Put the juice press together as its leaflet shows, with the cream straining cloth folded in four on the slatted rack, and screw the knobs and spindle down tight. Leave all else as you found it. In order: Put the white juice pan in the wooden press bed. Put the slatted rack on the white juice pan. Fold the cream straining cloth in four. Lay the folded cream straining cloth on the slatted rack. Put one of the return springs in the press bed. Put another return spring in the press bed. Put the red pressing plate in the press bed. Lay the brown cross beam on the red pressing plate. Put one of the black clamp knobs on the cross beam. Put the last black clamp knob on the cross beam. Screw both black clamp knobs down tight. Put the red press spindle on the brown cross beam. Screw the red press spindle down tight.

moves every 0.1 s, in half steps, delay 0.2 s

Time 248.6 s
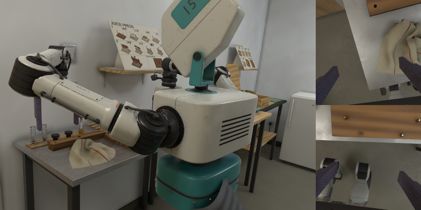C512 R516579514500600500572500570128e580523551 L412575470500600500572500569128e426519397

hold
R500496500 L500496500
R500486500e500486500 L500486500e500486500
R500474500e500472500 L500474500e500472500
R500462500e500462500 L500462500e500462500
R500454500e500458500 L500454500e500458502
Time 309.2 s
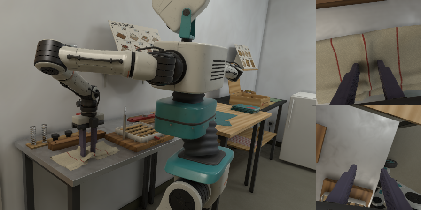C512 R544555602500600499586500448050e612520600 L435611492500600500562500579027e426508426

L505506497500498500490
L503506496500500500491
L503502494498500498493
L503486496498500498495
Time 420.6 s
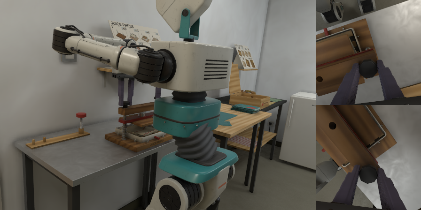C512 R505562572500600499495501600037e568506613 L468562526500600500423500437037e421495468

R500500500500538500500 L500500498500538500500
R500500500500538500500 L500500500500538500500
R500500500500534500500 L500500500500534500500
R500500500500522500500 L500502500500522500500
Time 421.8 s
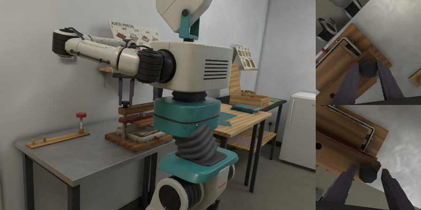C512 R505562572500600499537501593055e568505613 L468562526500600500404500474036e420497468

R531456525e540480500 L459452516498518500500
R556470547e577490499 L425474532498534500500
R572488561e598508496 L407498543500550500500
R577502568e605518489 L398518550500560500500
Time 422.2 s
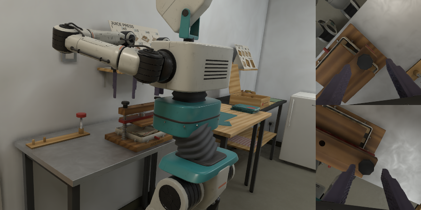C512 R508554574499600500537501593055e572501612 L464553528500600500402500481075e421493467

R579510568e606516479 L398532548500560502500
R581512566 L402538546502552502500
R580510562 L403542544502532502500
R575510555 L401548544
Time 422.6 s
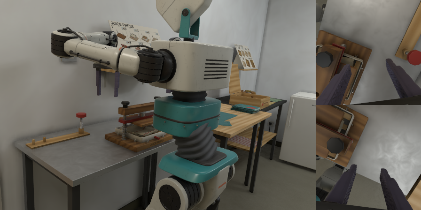C512 R527554590499600499537501593050e601505608 L439556539500600499404501527075e420500468

R561508541 L403554541
R543504524 L408552537
R521502509 L427544528
R506500503 L451532519
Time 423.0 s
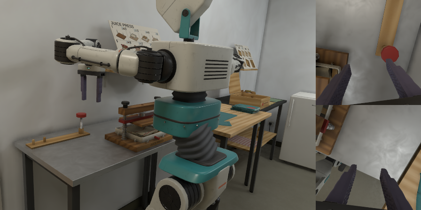C512 R542555601499600499537501593050e616508601 L418567547501600499407501536075e421506474

L474516510
R500500500 L491506505
hold
hold
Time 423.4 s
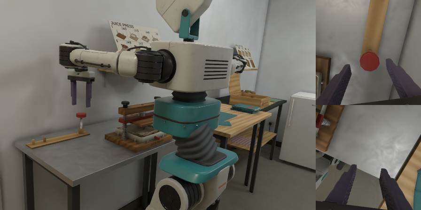C512 R544555602499600499537501593050e616508601 L409572550500600499407501536075e423508477

L501522504500502500500
L503546508
L503556507
L502552502
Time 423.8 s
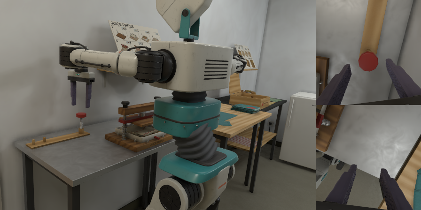C512 R544555602499600499537501593050e616508601 L409574551500600500407500536075e423509477

L500540500
L500530500
hold
L500504500
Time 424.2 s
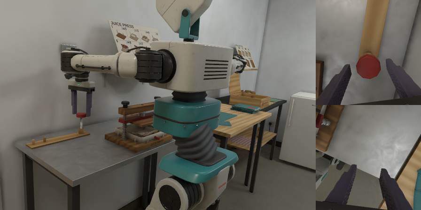C512 R544556602500600499537501593050e616508601 L409586552500600499407500536075e423514479

L500500500
L500500500500500500460
L500500500500500500460
L500500500500500500460
L500500500500500500460
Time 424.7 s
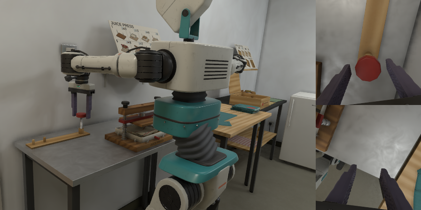C512 R544556602500600499537501593050e616508601 L409588552500600500407500536065e423515479

L500500500500500500490
L500500500500500500490
L500488500500500500490
L500466500
L500452500
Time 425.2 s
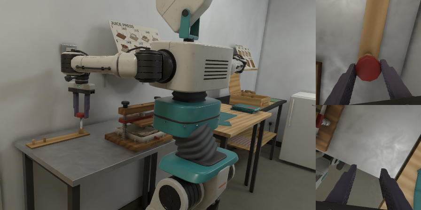C512 R544556602500600499537501593050e616508601 L409587552500600499407500536051e423515479

L500450500
L500464500
hold
hold
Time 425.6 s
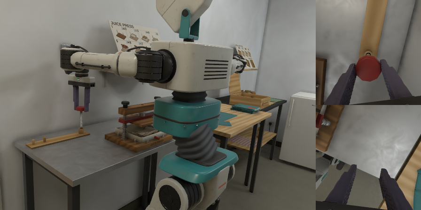C512 R544556602500600499537501593050e616508601 L409578552500600500407500536051e423511478

hold
hold
L512484502500488500500
L526466504500474500500
L542448506500460500500e502470500
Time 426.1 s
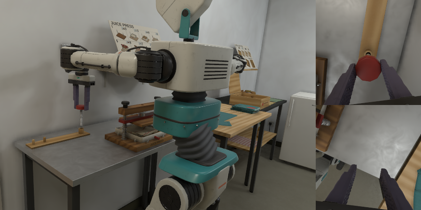C512 R544556602500600499537501593050e616508601 L409577552500600500407500536051e423510478

L556436504500446500500e502464498
L570430502500434500500e504460499
L583428500500426500500
L593430497500424500500
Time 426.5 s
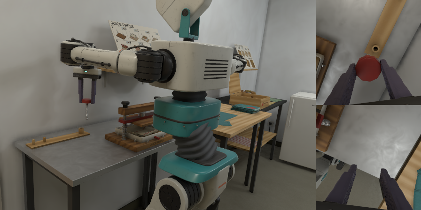C512 R543555602500600499537501593050e616508601 L418567553500600500400500507051e423504478

L598436494500424500500
L600444490500424498500
L604450491500424498500
L607456489498422498500
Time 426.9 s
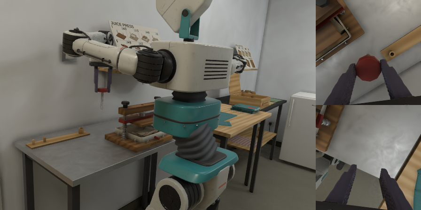C512 R544556602500600499537501593050e616508601 L438552553499600500413499451051e425495479

L609462488498422500500
L609468486500424500500
L607474487500426498500
L596482490500434498500
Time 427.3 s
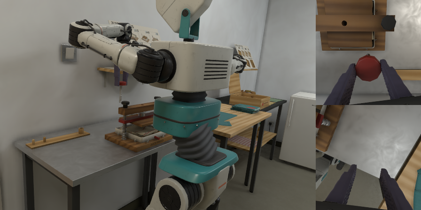C512 R544556602500600499537501593050e616508601 L461542551499600500455499411051e430487484

L582488494498446498500
L559494498498460498500
L538498503500474498500
L518500503500486500500
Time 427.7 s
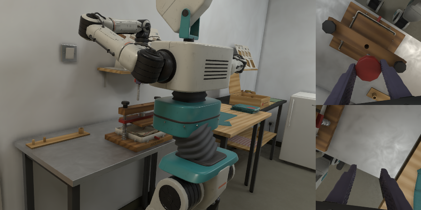C512 R544556602500600499537501593050e616508601 L483537549499600499503499400051e438480490

L504500501500496500500
L500500500
hold
L500502500
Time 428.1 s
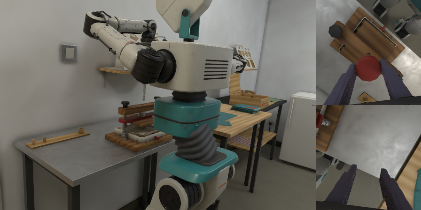C512 R544556602500600499537501593050e616508601 L488537549500600499515499401051e440478492

L496514499
L492526499
L494524499
L498518500
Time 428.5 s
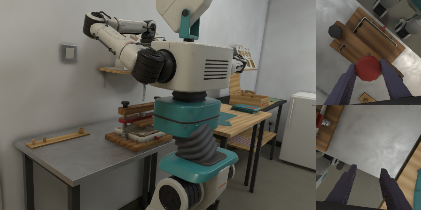C512 R544556602499600499537501593050e616508601 L487540549500600499515499401051e439480492

hold
L500502500
L504498501500500500500
hold
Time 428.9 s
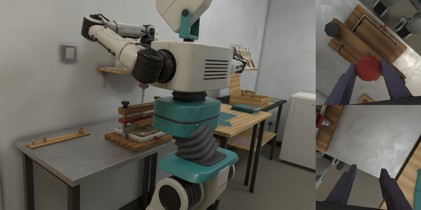C512 R543556602500600499537501593050e616508601 L486543549499600499515499401051e438481492

L502498500500506500500
L502500500500540500500
L504502501500574498500
L504504501500588498500
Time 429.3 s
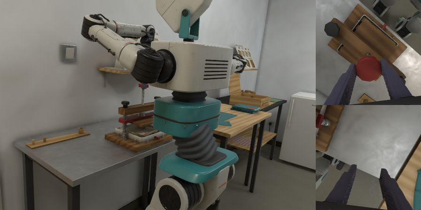C512 R543556602500600499537501593050e616508601 L486543549499600499509499400051e438482492

L504506501498592498500
L502504498498592498500
L502504498498592500500
L502502498498594500500
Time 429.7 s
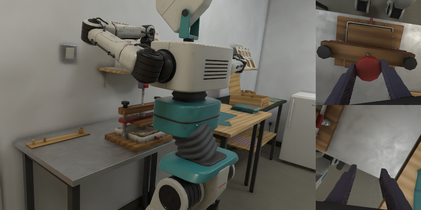C512 R543555602500600499537501593050e616508601 L486543549499600500445499416051e437486494

L502504498498594500500
L502502498498592500500
L502504498498592500500
L502504498498592500500
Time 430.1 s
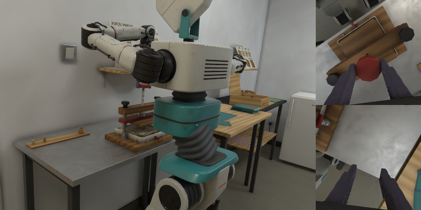C512 R544556602500600499537501593050e616508601 L487544549499600500407499464051e437489495

L502504498498592500500
L500502498498592500500
L500504498498592500500
L500504498498592500500
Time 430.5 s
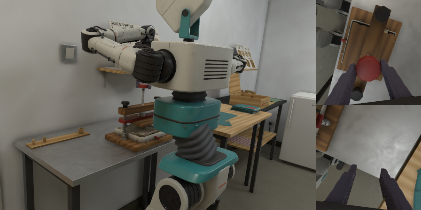C512 R544556602500600499537501593050e616508601 L487544549499600500406499533051e437493496

L500502498498592500500
L500502498498592500500
L500504498498592500500
L500504500496592499500
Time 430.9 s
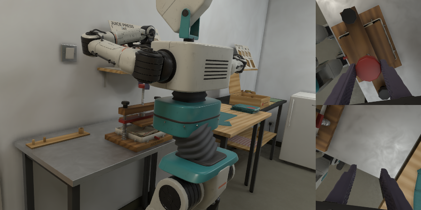C512 R544556602499600499537501593050e616508601 L487544549499600500458499591051e437497497

L500504500496592499500
L500502500496592499500
L500502500496590499500
L500504500498590500500
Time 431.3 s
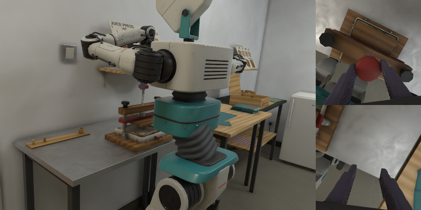C512 R544555602499600500537501593050e616508601 L487544549499600501519500598051e437499498

L500504500498592502500
L500502500498592502500
L500502502498592502500
L500502502498592502500
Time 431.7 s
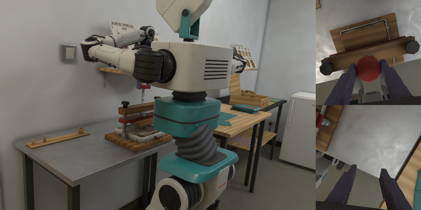C512 R544555602500600499537501593050e616508601 L487545549500600500583500556051e437502498

L500504502500590502500
L502504502500590502500
L502502502500582502500
L502502502500550500500
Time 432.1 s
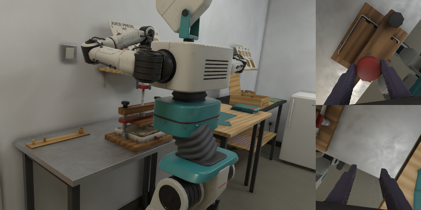C512 R544555602500600499537501593050e616508601 L487545549500600499600500497051e437503499

hold
hold
L500500500500500500500
hold
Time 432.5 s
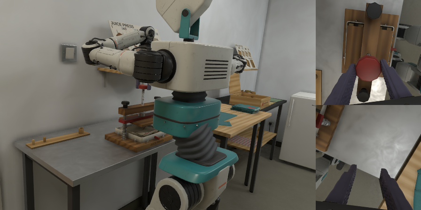C512 R544555602500600499537501593050e616508601 L487545549500600499591500459051e437504499

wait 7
L502502500500498500514
L502502500502488500500e499480496
L502502500502450500500e493440481
L502504502500410502500e496420475
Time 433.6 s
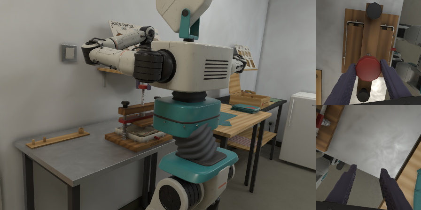C512 R543555602500600499537501593050e616508601 L487545549500600499593500462051e437502499

L502504502500392502500
L502504502502388502500
L500504502502388502500e503474492
L500504502502392502500
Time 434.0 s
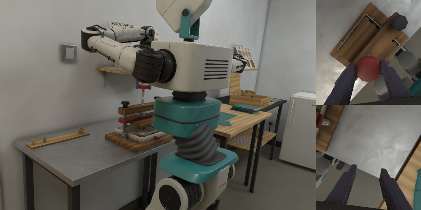C512 R543556602500600499537501593050e616508601 L487545549500600499593500537051e437490495

L500504500500418502500
L500500498500448500500
L500498500500462500500
L500498500500464500500
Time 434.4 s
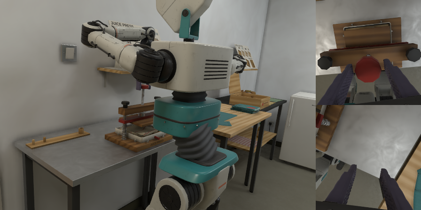C512 R544556602500600499537501593050e616508601 L487545549499600499556501583065e437487494

L500500500502464500500
L500500500502458500500
L500500500500430500500
L500500500500402500500
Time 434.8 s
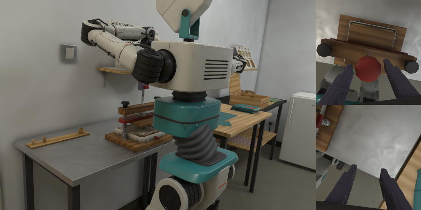C512 R544555602499600499537501593050e616508601 L487545549499600500525500597065e437485493

L500500500500390500500e507470491
L500500500500394500500
L500500500502420500500
L500500500502448500500
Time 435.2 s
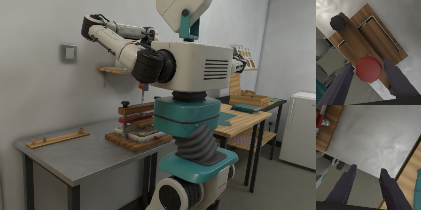C512 R544555602499600499537501593050e616508601 L487545549499600499458501591065e438481492

L498500500500460500500
L500500500500464500500
L500500500500464500500e502500502
L500500500500458500500
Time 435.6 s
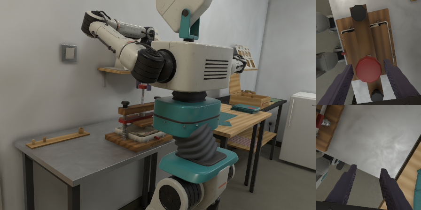C512 R544556602500600499537501593050e616508601 L487545549500600500425500566065e439477491

L500500500500432500500
L500500500500408502500
L500500500502422502500
L500500500502448500500
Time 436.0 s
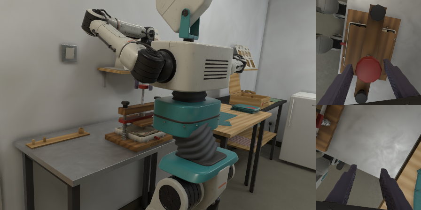C512 R544556602500600499537501593050e616508601 L487545549500600499403500526065e440476491

L500500500500462500500
L500500500500464500500
L500500500500464500500
L500500500500458500500
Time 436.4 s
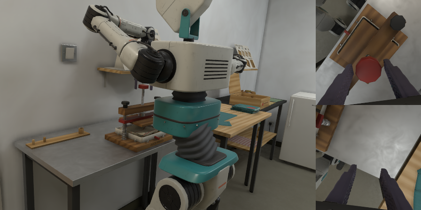C512 R544556602500600499537501593050e616508601 L487545549499600499401499485065e442472490

L500500500500430500500
L500500500502402500500e520468491
L500500500502392500500
L500500500500388500500
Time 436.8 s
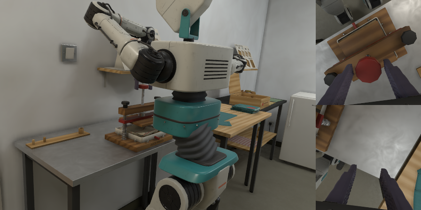C512 R544556602500600499537501593050e616508601 L487545549499600500425499434065e444467488

L500498500500388500500
L500498500500388502460
L500500500500388502460e538462491
L500500500502404500460
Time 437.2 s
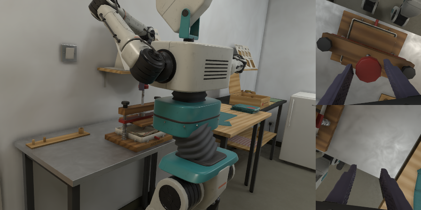C512 R544556602500600499537501593050e616508601 L487545549499600499502499400065e450460486

L500500500500484500500
L500502500498572500460
L500502500498608498490
L500502500498614498490
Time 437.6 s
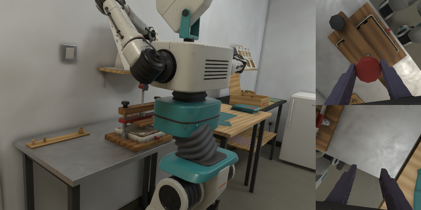C512 R544556602499600499537501593050e616508601 L487545549499600499526500403051e454457485

L500502500498616500490
L500502500498616500500
L500502500498614500500
L500502500498614500500e482530510
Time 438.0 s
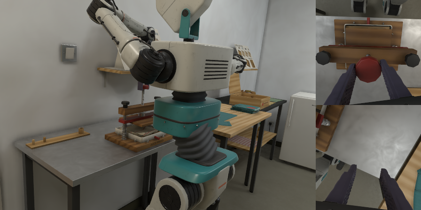C512 R544555602499600499537501593050e616508601 L487546549499600500441499419051e446465487

L500502500498614500500
L502502500498614500500
L502502500498614500500
L502502500498614500500
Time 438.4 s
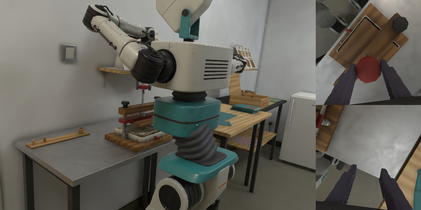C512 R544555602499600499537501593050e616508601 L487546549499600500400499494051e442472489

L502502500498614500500
L502502500498614498500e491526507
L502502500498614498500
L502502500498614498500
